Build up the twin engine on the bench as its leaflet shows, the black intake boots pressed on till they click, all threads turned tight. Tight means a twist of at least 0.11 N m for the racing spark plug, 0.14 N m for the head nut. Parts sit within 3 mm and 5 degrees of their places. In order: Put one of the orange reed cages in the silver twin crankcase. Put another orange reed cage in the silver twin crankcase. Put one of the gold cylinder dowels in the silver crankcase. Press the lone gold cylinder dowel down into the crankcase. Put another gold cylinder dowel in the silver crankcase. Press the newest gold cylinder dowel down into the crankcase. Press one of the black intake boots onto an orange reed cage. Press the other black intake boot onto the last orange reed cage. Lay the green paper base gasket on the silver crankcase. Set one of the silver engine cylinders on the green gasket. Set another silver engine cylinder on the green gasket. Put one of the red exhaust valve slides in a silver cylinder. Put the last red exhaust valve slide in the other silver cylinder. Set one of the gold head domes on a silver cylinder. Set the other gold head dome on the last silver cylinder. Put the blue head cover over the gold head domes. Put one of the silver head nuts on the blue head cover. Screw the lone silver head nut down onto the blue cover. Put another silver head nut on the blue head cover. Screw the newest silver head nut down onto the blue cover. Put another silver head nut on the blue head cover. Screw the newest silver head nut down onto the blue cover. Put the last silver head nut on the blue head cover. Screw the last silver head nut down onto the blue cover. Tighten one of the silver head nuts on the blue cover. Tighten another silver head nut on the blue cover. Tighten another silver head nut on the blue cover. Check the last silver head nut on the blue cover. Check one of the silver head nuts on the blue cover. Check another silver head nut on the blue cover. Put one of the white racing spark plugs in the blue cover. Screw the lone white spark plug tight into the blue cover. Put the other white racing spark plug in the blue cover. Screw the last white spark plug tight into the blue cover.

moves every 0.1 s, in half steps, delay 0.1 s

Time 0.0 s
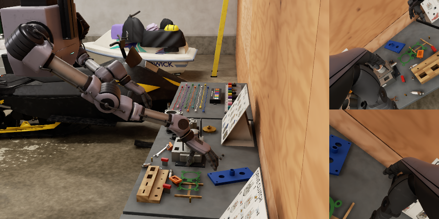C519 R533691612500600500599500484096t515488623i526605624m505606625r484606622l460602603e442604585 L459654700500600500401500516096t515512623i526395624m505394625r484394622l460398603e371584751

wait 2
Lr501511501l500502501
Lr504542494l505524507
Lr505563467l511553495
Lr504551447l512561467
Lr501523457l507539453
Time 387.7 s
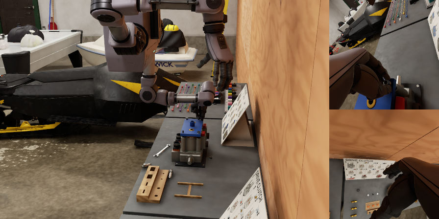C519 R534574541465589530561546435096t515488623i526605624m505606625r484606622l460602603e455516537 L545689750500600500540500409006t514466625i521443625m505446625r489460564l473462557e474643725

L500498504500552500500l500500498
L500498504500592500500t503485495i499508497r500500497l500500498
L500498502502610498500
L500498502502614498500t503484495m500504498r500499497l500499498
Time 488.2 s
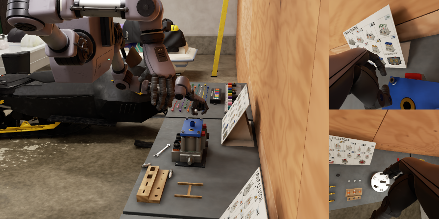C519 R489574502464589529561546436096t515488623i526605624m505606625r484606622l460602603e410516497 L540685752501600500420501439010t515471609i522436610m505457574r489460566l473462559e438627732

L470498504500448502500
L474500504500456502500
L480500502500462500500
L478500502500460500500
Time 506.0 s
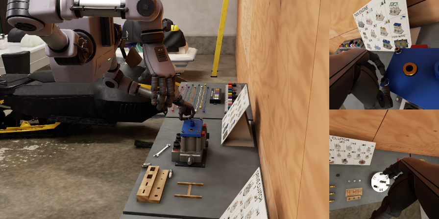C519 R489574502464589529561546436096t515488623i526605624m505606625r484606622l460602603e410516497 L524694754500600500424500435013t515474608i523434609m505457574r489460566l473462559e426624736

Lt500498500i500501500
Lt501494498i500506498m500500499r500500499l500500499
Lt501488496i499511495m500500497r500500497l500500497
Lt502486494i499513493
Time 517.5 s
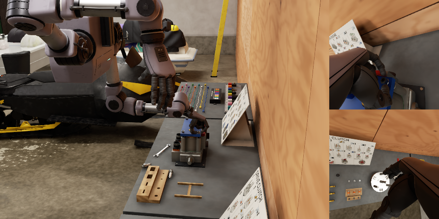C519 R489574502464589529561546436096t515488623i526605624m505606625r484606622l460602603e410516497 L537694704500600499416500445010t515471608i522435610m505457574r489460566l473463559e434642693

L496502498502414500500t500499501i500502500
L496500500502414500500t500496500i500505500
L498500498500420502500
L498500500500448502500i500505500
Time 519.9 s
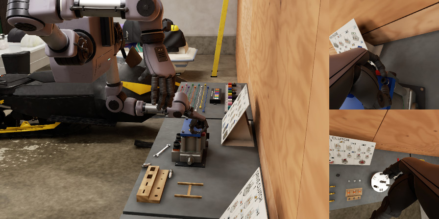C519 R489574502464589529561546436096t515488623i526605624m505606625r484606622l460602603e410516497 L537694704500600500414500450010t515472608i522438610m505457572r489460564l473462558e434643692

Lt500499500l500500501
Lr500500501
hold
Lt500499500
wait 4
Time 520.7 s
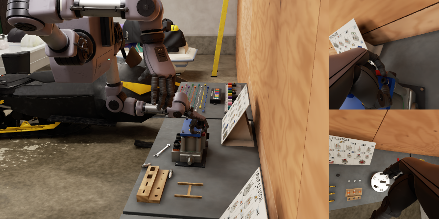C519 R489574502464589529561546436096t515488623i526605624m505606625r484606622l460602603e410516497 L537694704500600500414500450010t515472608i522436610m505457574r489460566l473462559e434643692

hold
hold
hold
hold
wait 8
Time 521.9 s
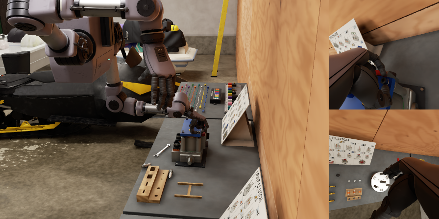C519 R489574502464589529561546436096t515488623i526605624m505606625r484606622l460602603e410516497 L537694704500600500414500450010t515472608i522436610m505457574r489460566l473462559e434643692

hold
hold
hold
hold
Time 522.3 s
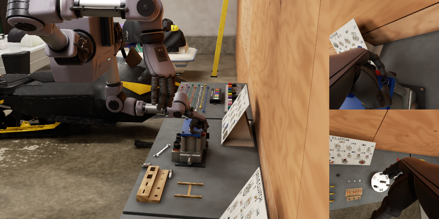C519 R489574502464589529561546436096t515488623i526605624m505606625r484606622l460602603e410516497 L537694704500600500414500450010t515471608i522436610m505457574r489460566l473462559e434643692

hold
hold
L500480500500498500500
L500460500500494500500
L498462502500490500500
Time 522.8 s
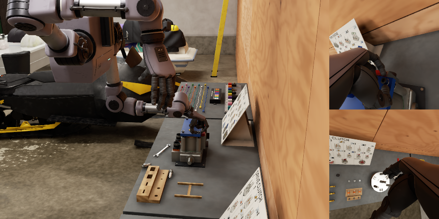C519 R489574502464589529561546436096t515488623i526605624m505606625r484606622l460602603e410516497 L537692704500600500414500449010t515471608i522436610m505457574r489460566l473462559e434643692

L494476500500484500500
L486486501500474500500
L478490502500462500500
L468494504500450500500
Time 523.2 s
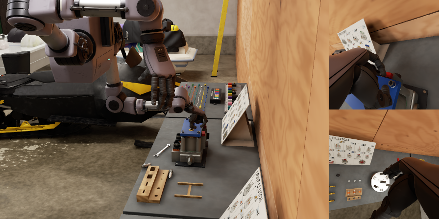C519 R489574502464589529561546436096t515488623i526605624m505606625r484606622l460602603e410516497 L536686704500600500421500439010t515471608i522436610m505457574r489460566l473462559e434643690

L462496505500444502500
L466498503500450502500
L472500502500458500500
L474500504502462500500
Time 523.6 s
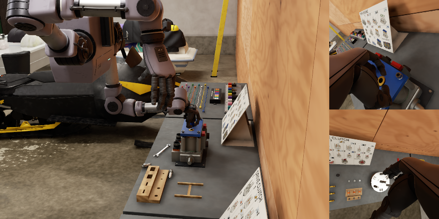C519 R489574502464589529561546436096t515488623i526605624m505606625r484606622l460602603e410516497 L529685705500600499448500415010t515471608i522436610m505457574r489460566l473462559e434643684

L474500504502462502500
L470502502500454502500
L464504505500448500500
L462508505500444500500
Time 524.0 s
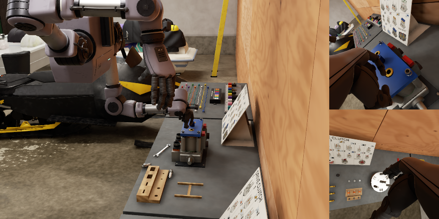C519 R489574502464589529561546436096t515488623i526605624m505606625r484606622l460602603e410516497 L523685705500600500476500403010t515471608i522436610m505457574r489460566l473462559e435643681

L468510504500448502500
L480518502500460502500
L490526501500472502500
L496520500
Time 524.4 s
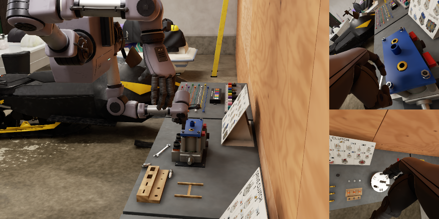C519 R489574502464589529561546436096t515488623i526605624m505606625r484606622l460602603e410516497 L516688706500600500515500401010t515471608i522436610m505457574r489460566l473462559e439643680

L500506500500496500500
hold
hold
L502506502500524500500
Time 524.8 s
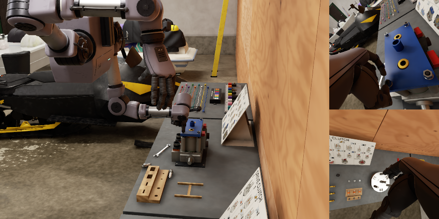C519 R489574502464589529561546436096t515488623i526605624m505606625r484606622l460602603e410516497 L516690706500600500519500402010t515471608i522436610m505457574r489460566l473462559e439643680

L502514502500546500500t500499500i500502500
L496520502500554500500t500496500i499505500
L498518500500550500500
L500510502500532500500t500496500i500505500
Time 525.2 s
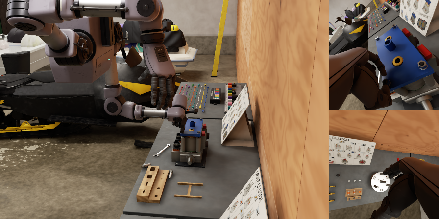C519 R489574502464589529561546436096t515488623i526605624m505606625r484606622l460602603e410516497 L516693707500600500488500401007t515470608i522439610m505457574r489460566l473462559e430643681

Li499505500
Lt500498500i499505500
L500502500500504500500t500497500i499505500
L500502500500528500500t500496500i500501500
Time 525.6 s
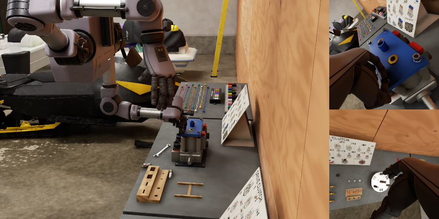C519 R489574502464589529561546436096t515488623i526605624m505606625r484606622l460602603e410516497 L516693707500600500479500402002t515467609i522444610m505457574r489460566l473462559e429643682

L500502500500552500500t501496498i500504497
L500504502500564500500t502486493i499513491m500500498r500500498l500500498
L502502502500568500500t504479488i499521485m500500497r500500497
L502502502498568500500t504475486i498523483m500500497l500500497
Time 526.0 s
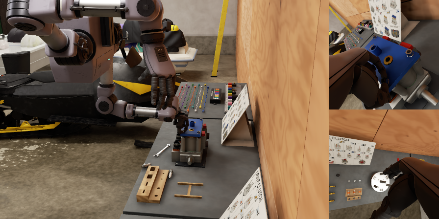C519 R489574502464589529561546436096t515488623i526605624m505606625r484606622l460602603e410516497 L517693707500600500450500413001t515467608i522445610m505457574r489460565l473462559e422642686

L500502500500562500500t503481490i499518488
L500502500500540500500t501493497i499506496m500500501r500500501l500500501
Lt500500499i500500499m500500502r500500502
Lt500501499i500499499
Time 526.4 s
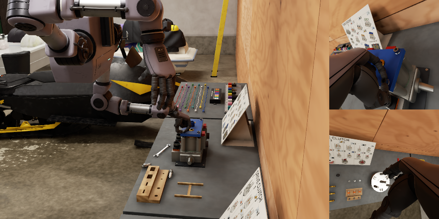C519 R489574502464589529561546436096t515488623i526605624m505606625r484606622l460602603e410516497 L517693707500600500420500441001t515467609i522445610m505457571r489460563l473462556e416641694

Li500498500
Lt500502500i500498500
Lt500504500i501494500
Lt500505500i501493500m500500501r500500501l500500501
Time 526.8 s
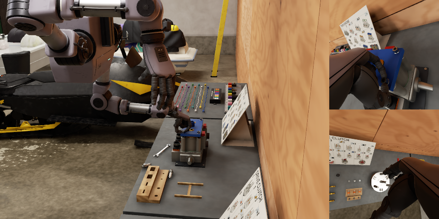C519 R489574502464589529561546436096t515488623i526605624m505606625r484606622l460602603e410516497 L517694707500600500419500441004t515469608i522443610m505457573r489460565l473462558e415640695

Lt500503500
Lt500501500m500500501l500500501
Lt500499500
hold
hold
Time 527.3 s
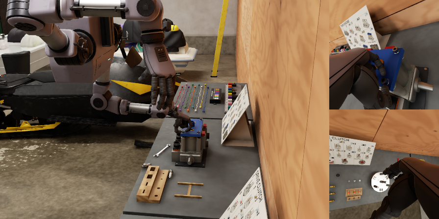C519 R489574502464589529561546436096t515488623i526605624m505606625r484606622l460602603e410516497 L517694707500600500419500441010t515472608i522436610m505457574r489460566l473462559e415640695

hold
L498500500500484500500
L498500500500470500500t500498500i500502500
L500500498500462500500t500495500i499505500
L500500500500464500500
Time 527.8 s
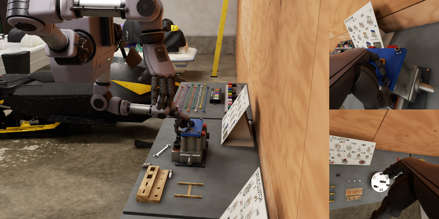C519 R489574502464589529561546436096t515488623i526605624m505606625r484606622l460602603e410516497 L517694707500600500426500433009t515471608i522436610m505457574r489460566l473462559e416641692

L500500500500478500500i499505500
Lt501503500i500505500
Li499505500
L500500500500504500500t500503500i499505500
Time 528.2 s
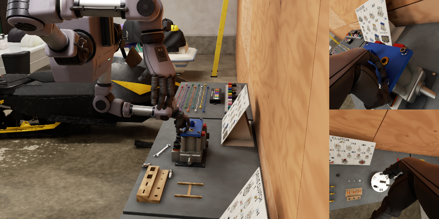C519 R489574502464589529561546436096t515488623i526605624m505606625r484606622l460602603e410516497 L517693707500600500438500422003t515468608i522443610m505457574r489460566l473462559e419642689

L500502500500524500500i500505500
L500502500500546500500t500494499i500504498
L500502500500558500500t502484494i499512491m500500498r500500498l500500498
L500502498500560500500t503476489i498519485m500500497r500500497
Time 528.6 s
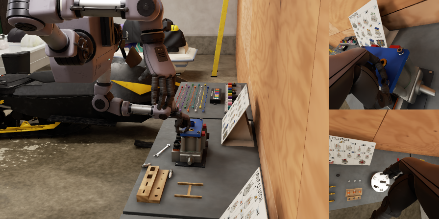C519 R489574502465589529561546436096t515488623i526605624m505606625r484606622l460602603e410516497 L517693707500600500426500433003t515470608i521446610m505457574r489460566l473462559e417641692

L500502498500560500500t504475486i499522482m500500497l500500497
L500502498500556500500t502480490i498518487
L498502498500536500500t500493497i499507496m500500501r500500501l500500501
L498502498t499500499i500500499m500500502r500500502
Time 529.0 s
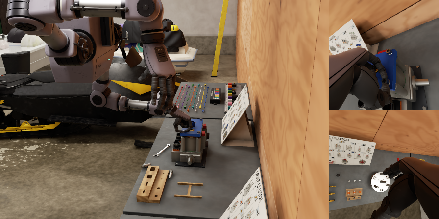C519 R489574502464589529561546436096t515488623i526605624m505606625r484606622l460602603e410516497 L518693707500600500405500470003t516469609i522445610m505457571r489460563l473462556e413638704

Lt499501499
Li500499500
Lt500502500i500499500
Lt500504500i500496500
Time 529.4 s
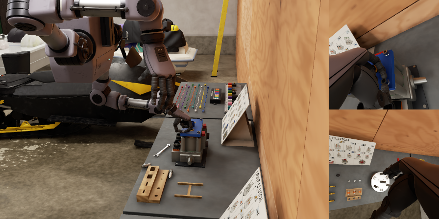C519 R489574502464589529561546436096t515488623i526605624m505606625r484606622l460602603e410516497 L518693707500600500403500476004t515469608i522444610m505457573r489460565l473462558e413637706

Lt501505500i501492499m500500501l500500501
Lt500503500i501492500r500500501
Lt500500501i500495500m500500501l500500501
Lt500498500l500500501
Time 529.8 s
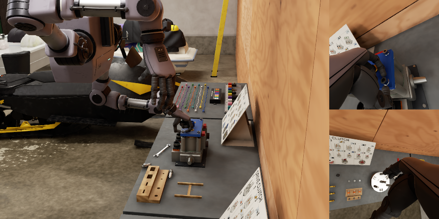C519 R489574502464589529561546436096t515488623i526605624m505606625r484606622l460602603e410516497 L517694707500600500403500476012t516474608i522437609m505457573r489460565l473462559e413637706

Lt500499500i500501500
Lt500498500i500501500
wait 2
Li500499500
hold
L502488504500498500500
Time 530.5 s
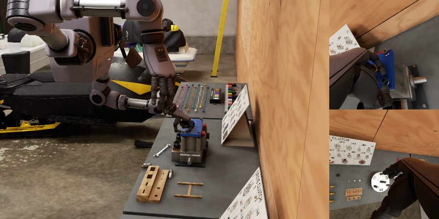C519 R489574502464589529561546436096t515488623i526605624m505606625r484606622l460602603e410516497 L517693707500600500403500476009t516471608i522436610m505457574r489460566l473462559e413637706

L505468510500492500500
L514458521500478500500
L521462535500464500500
L532464548500448500500
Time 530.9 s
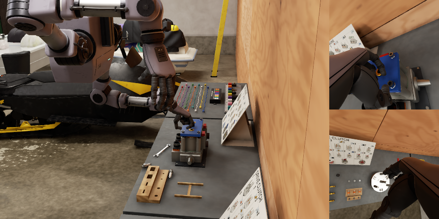C519 R489574502464589529561546436096t515488623i526605624m505606625r484606622l460602603e410516497 L519687710500600500406500465010t516471609i522436610m505457574r489460566l473462559e416637708

L539466561500438500500
L543474569500432500500
L546482575502430500500
L546488577502430500500
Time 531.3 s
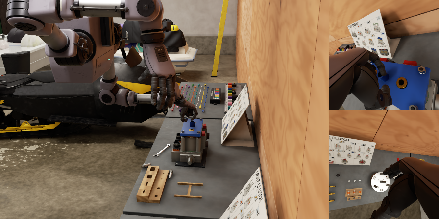C519 R489574502464589529561546436096t515488623i526605624m505606625r484606622l460602603e410516497 L526682721500600499427500432010t516471609i522436610m505457574r489460566l473462559e426638711

L548494579500428502500
L548500579500428502500
L548504577502430500500
L541512567502436500500
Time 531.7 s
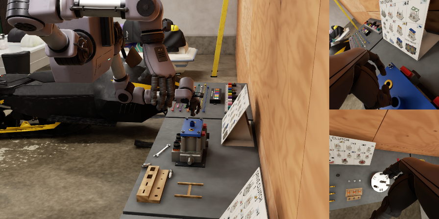C519 R489574502465589529561546436096t515488623i526605624m505606625r484606622l460602603e410516497 L536680738500600499471499404010t516471609i522436610m505457574r489460566l473462559e446637712

L537522559502442502500
L523536538500456502500
L509550515500472500500
L500544502502484500500
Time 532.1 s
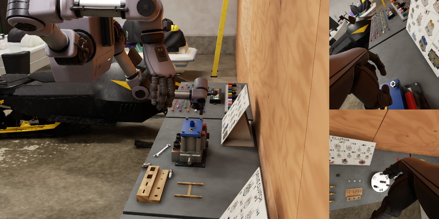C519 R489574502465589529561546436096t515488623i526605624m505606625r484606622l460602603e410516497 L544684750500600500512500401010t516471609i522436610m505457574r489460566l473462559e465632710

hold
L502502500500500500500
hold
L500500500
